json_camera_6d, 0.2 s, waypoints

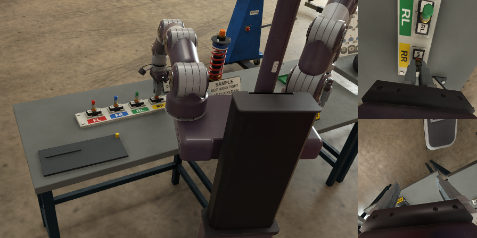R 533 -66 1468, -9 79 60, -99 0 -15, 94. L -103 -130 1719, -9 80 60, -41 -57 71, 14. Base. Camera 1013, 9 -79 -60
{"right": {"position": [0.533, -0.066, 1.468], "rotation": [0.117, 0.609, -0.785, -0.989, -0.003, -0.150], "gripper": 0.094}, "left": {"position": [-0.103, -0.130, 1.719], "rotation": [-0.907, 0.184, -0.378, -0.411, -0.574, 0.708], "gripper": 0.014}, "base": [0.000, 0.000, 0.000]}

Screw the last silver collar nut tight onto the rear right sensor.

{"right": {"position": [0.533, -0.066, 1.468], "rotation": [0.117, 0.609, -0.785, -0.989, -0.002, -0.149], "gripper": 0.094}, "left": {"position": [-0.105, -0.130, 1.719], "rotation": [-0.990, -0.139, 0.018, 0.097, -0.588, 0.803], "gripper": 0.009}, "base": [0.000, 0.000, 0.000]}
